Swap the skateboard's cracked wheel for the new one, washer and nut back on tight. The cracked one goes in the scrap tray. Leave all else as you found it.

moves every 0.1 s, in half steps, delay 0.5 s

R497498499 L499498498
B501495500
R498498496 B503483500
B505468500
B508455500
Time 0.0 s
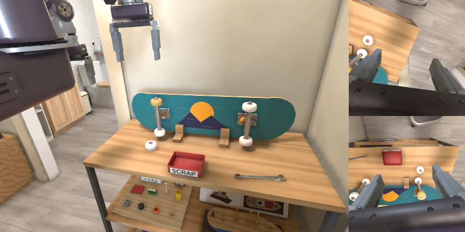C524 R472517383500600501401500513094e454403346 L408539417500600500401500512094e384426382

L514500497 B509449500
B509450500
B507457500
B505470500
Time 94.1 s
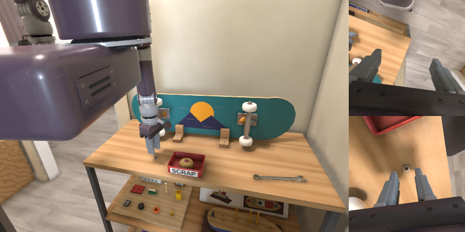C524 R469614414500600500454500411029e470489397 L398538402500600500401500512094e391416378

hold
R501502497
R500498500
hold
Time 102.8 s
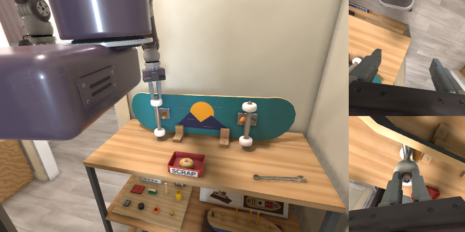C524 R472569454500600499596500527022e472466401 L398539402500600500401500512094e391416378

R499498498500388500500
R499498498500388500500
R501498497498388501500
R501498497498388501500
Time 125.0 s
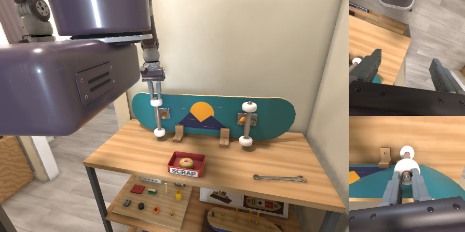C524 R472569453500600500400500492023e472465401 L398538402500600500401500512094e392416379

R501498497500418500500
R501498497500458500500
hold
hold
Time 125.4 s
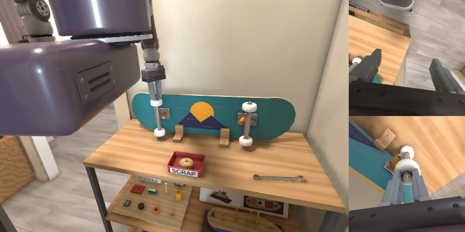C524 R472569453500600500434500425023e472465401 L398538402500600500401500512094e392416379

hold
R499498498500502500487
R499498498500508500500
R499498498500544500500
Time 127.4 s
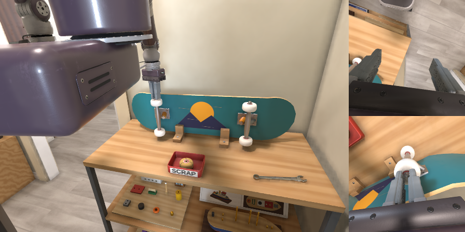C524 R472569453500600499431501572013e472466401 L398538402500600500401500512094e392416379

R499498498501600497500
R499498498501564497500
hold
hold
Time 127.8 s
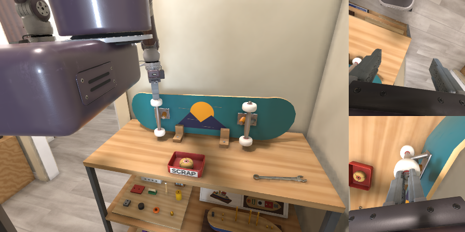C524 R472569453500600500501500600013e472466401 L398538402500600500401500512094e392416379

hold
R501498497501500502511
hold
hold
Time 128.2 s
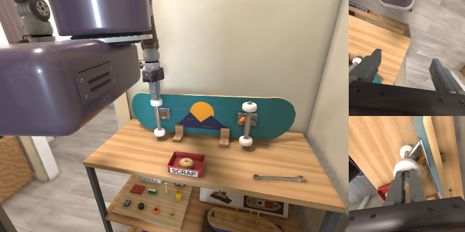C524 R472569453500600500555500584013e472466401 L398538402500600500401500512094e392416379

hold
hold
hold
R500482496
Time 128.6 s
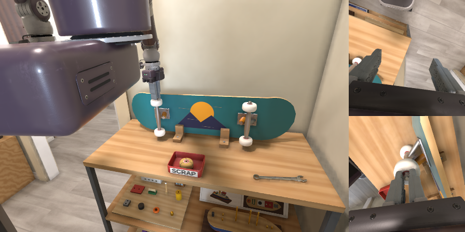C524 R472569453500600500555500584024e473466401 L398538402500600500401500512094e392416379

R507472492500492500500
R536484473500466500500
R564510449500436500503
R580528437498420501500
R587534433498414501500
R589536432500412500500
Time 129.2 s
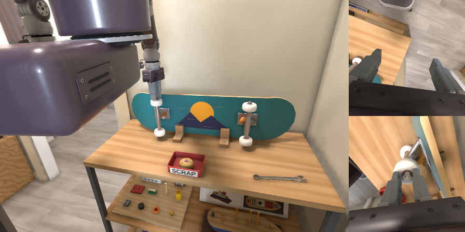C524 R472567453500600500555500584024e473463400 L398539402500600500401500512094e392416379

R587536433500410500503
R586536431500410500500
R587536433500410500500
R587534433500410500500
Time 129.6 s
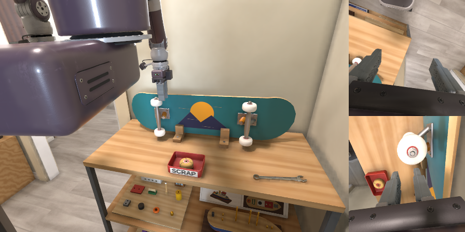C524 R485570443500600500512500599027e482460397 L398538402500600500401500512094e392416379

R587536433499410498503
R587536433499412498500
R587536433500412500500
R588536435500410500500
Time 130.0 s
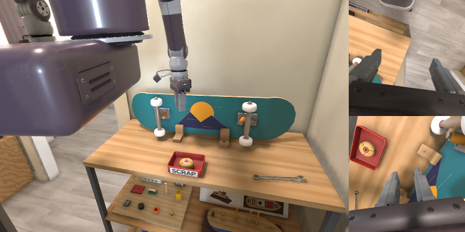C524 R504578429499600500450499586030e496461393 L398538402500600500401500512094e392416379

R587536433502410499504
R587536433502410499500e570532466 Le500500500
R588536435501410497500e569534463
R588536435501412497500 Le500502500
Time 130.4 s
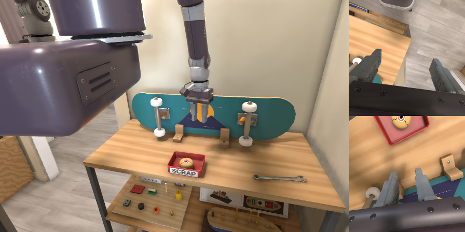C524 R522586416500600500408500539033e510467387 L398538402500600500401500512094e392416379

R588536435501412497503
R588534435499410498500
R585536434499412498500
R583532438502418499500
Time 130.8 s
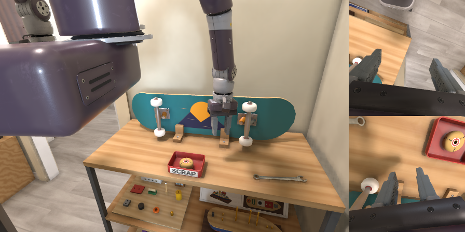C524 R541594402499600500403499475037e525474379 L398538402500600500401500512094e392416378

R575530444502424499500
R559522457501440497500
R541516470501458497500
R521506485501478497500
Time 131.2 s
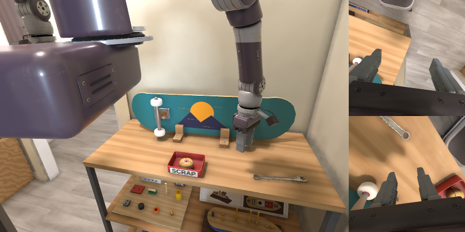C524 R559602388499600500437499422040e536484368 L398538402500600500401500512094e392416379

hold
hold
R500498500499500498500
R499498498
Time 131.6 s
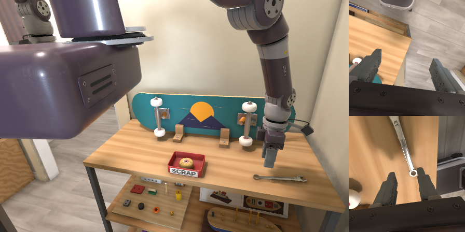C524 R574608378499600500481500402040e540493359 L398538402500600500401500512094e392416379

hold
R499496498
R513498498
R528498497
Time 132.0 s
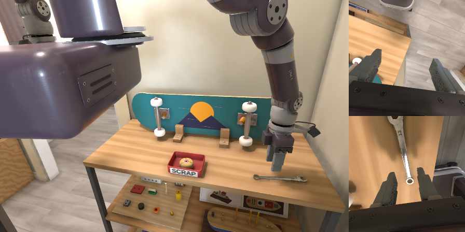C524 R575608377500600500487500401040e541494358 L398538402500600500401500512094e392416379

R550498492
R567498490
R560498490
R541498492
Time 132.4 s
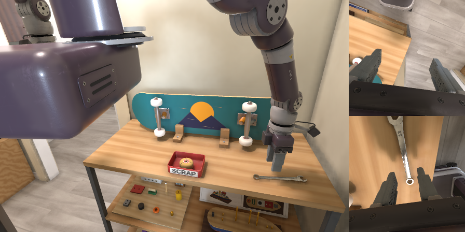C524 R576608377500600500487500401040e541494358 L398538402500600500401500512094e392416379

hold
R504498498
hold
hold
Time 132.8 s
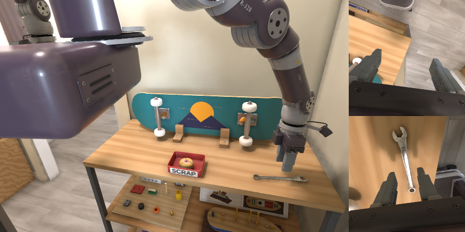C524 R587608375500600500487500401040e541505354 L398538402500600500401500512094e392416379

hold
hold
hold
R495496498
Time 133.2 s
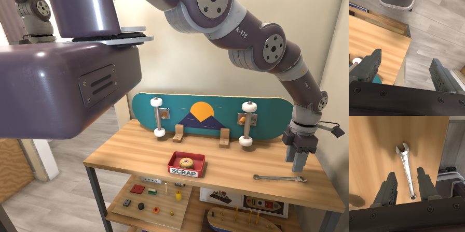C524 R591608375500600500487500401040e539511352 L398538402500600500401500512094e392416379

hold
hold
hold
R493512499500500500497e489526497
R488526499500500500492e470560490
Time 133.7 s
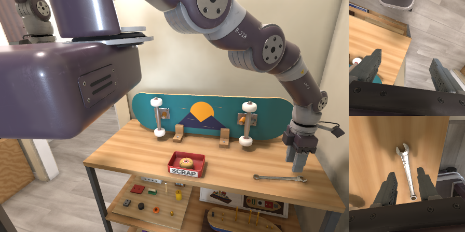C524 R591609375500600500487500401040e539510352 L398538402500600500401500512094e392416379

R487524497e470556490
R493508499e487524493 Le502498508
hold
R497498499
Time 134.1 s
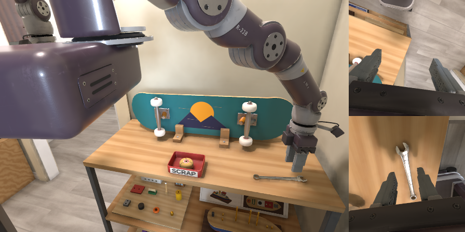C524 R591609375500600500487500401037e539511352 L398538402500600500401500512094e392416379

hold
hold
hold
L497504499
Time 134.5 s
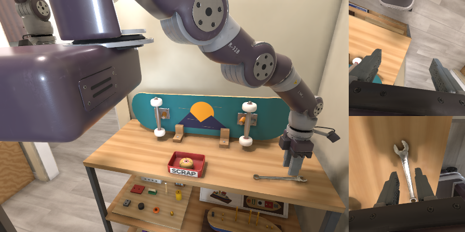C524 R589613375500600500487500401032e535518351 L398538402500600500401500512094e392416379

Re505494502 L497512499e502514499
R497496499 L497522499e499524498
R499494498 L498522496e499524498
L498512496e500514500
R496496497
L497498499
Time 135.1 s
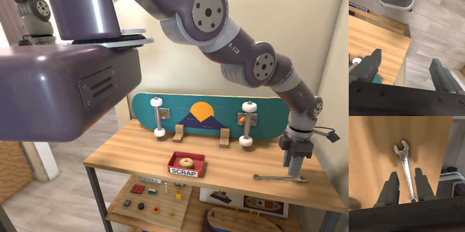C524 R589613375500600500487500401032e536518351 L398539402500600500401500512094e392417379

hold
hold
hold
hold
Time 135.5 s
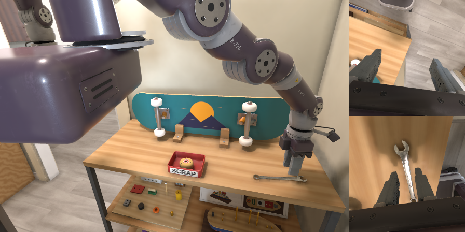C524 R589613375500600500487500401032e536517351 L398543402500600500401500512094e392420379

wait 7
R495510498
R488520499e489522497
R487516497500498500500
R495502498
hold
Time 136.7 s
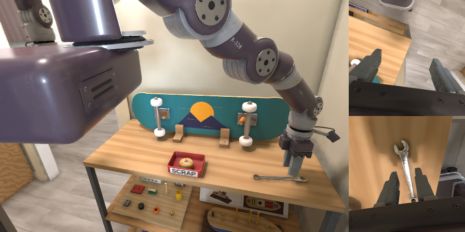C524 R589613375500600500487500401032e536516352 L398543402500600500401500512094e392420379

hold
R499490498
R497480499e526448511
R497464499e532420515
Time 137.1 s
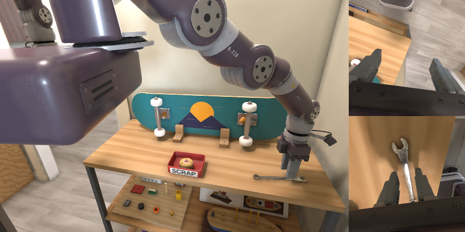C524 R588616375500600500488500401032e535519351 L398543402500600500401500512094e392420379

R496454500
R496458500
R493472499500500500500
R495484498
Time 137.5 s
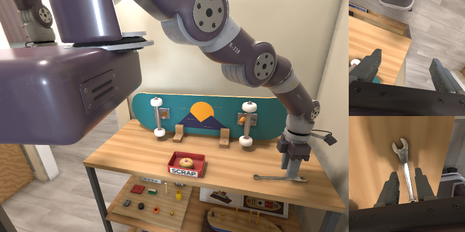C524 R588614375500600500488500401032e537515352 L398543402500600500401500512094e392420379

hold
hold
R499496498
R499498498e497506499 L497500499e499504494
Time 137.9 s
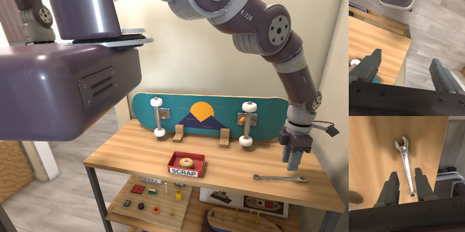C524 R587607375501600500488500401032e542501355 L398543402500600500401500512094e392420380

R499508498e497516499 L497510499e499514494
R496524497e497532499 L496526497e502528499
R496540497e494550496 L498540496e503538510
R497538499e495548498 L499540498e504538507
R500532500e497538499 L497534499e502532504
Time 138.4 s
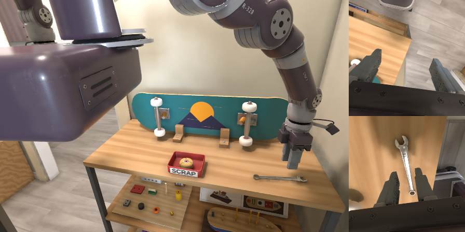C524 R587606375500600500488500401032e542500355 L398543402500600500401500512094e392420379

R499526498e500530500 L497526499e501530497
R496526497e500528500 L496526497e499528498
R499520498e503522501 L498522496e500526496
Re505510502 L498512496e500518491
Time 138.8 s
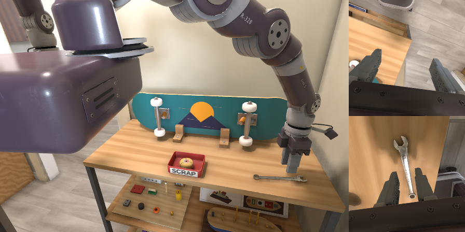C524 R587613375500600500488500401032e541508354 L398549401500600500401500512094e392427380

Re504500503 L497502499e500508491
hold
hold
hold
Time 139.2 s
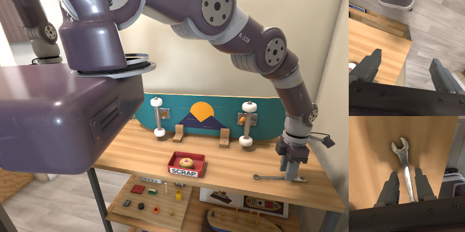C524 R587619375500600500488500401032e541514354 L398555402500600500401500512094e392433380

R497504499
R497510499
R497512499
R497510499
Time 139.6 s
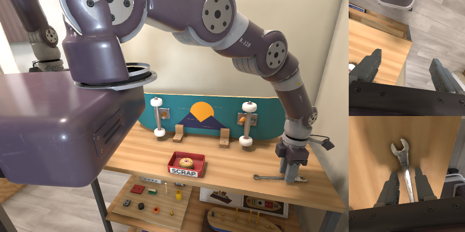C524 R588620375500600500488500401032e542514355 L398556402500600500401500512094e391433379

R497506499500500500500
hold
hold
hold
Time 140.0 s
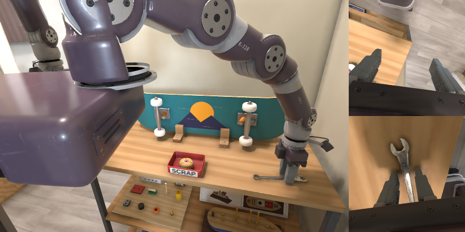C524 R587622375500600500488500401032e541517354 L398556402500600500401500512094e391434379

R497498499500500500468
hold
hold
hold
hold
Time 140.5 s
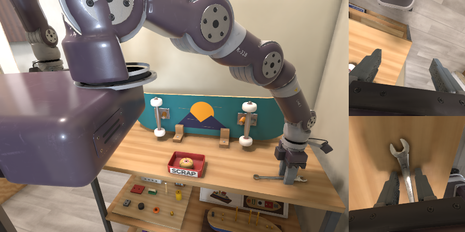C524 R587623375500600500488500401032e541518354 L398556402500600500401500512094e391434379

hold
R495484498
R489468501
R470454515500496500500
R440448528500492500500
R421448538500490500500
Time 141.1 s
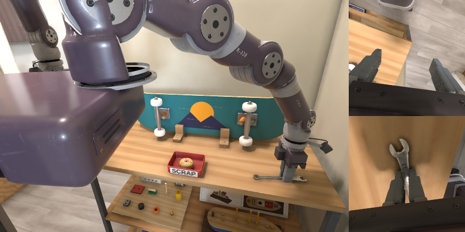C524 R587623375500600500488500401014e541518354 L398556402500600500401500512094e391434379

R410450544501490502500
R406456546499488503500
R407456546499488503500
R406456544499488503500
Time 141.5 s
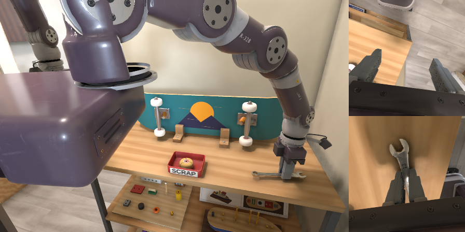C524 R583617378501600500490500400014e542504359 L398556402500600500401500512094e391434379

R405456547501488502500
R405458547501488502500
R407458546501490502500
R407458546499490503500e437458535
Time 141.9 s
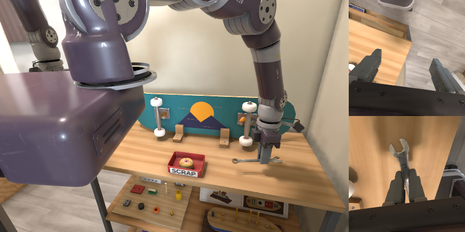C524 R565608387501600500498500400014e535488368 L398556402500600500401500512094e392434379

R407456546499488503500
R407456547501488502500
R407456546501488502500
R407458546500488500500
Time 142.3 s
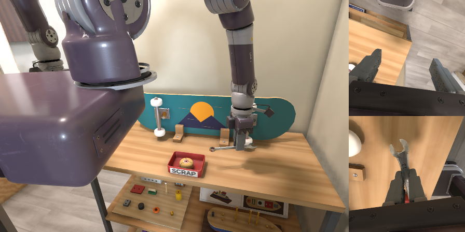C524 R546599396501600500506500400014e524477377 L398556402500600500401500512094e392434379

R407458547498488501500
R406458548499488503500
R406458548501490502500
R407458547501490502500
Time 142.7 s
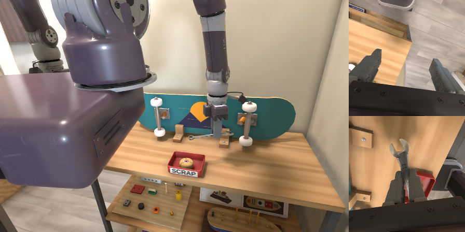C524 R527591406501600500514500401014e510468384 L398556402500600500401500512094e391434378

R407458547501488502500
R407456547501488502500
R407456547501488502500
R406458548501488502500
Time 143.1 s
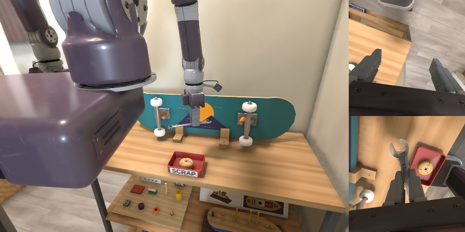C524 R508582416501600500522500402014e495461388 L398556402500600500401500512094e392434378

R407458547500490500500
R415462544500490500500
R425466538499490503500
R441474530499492503500
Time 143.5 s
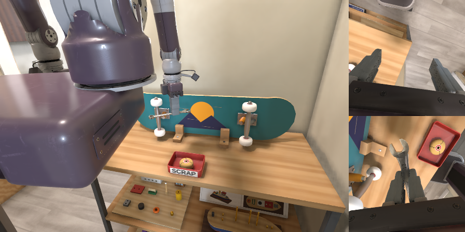C524 R489574426501600500530500405014e482456390 L398556402500600500401500512094e391434378

R458478524
R477488512
R492494502
hold
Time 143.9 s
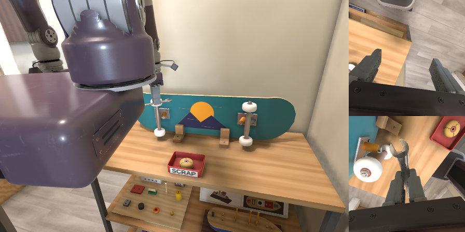C524 R470566435501600500537500407014e470455391 L398556402500600500401500512094e391434378

hold
hold
hold
hold
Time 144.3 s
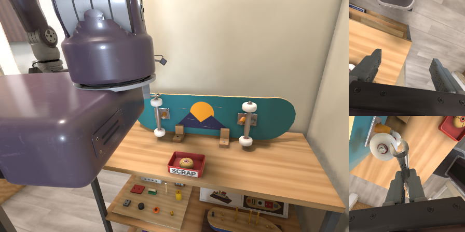C524 R463563439500600500539500408014e467455391 L398556402500600500401500512094e391434378

R502500499
hold
R501498497
R501496497502498499500
hold
R494500501500500500500
R483504506
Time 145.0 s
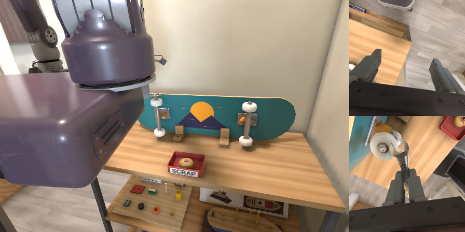C524 R463563439500600500539500408014e467455392 L398556402500600500401500512094e391434378

R472506512
R463510515
R465516516
R480522510
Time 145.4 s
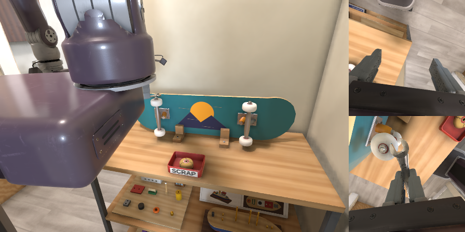C524 R463563439500600500540500408014e467455392 L398556402500600500401500512094e391434378

R496518506
R505510506
R512504505
R513500507
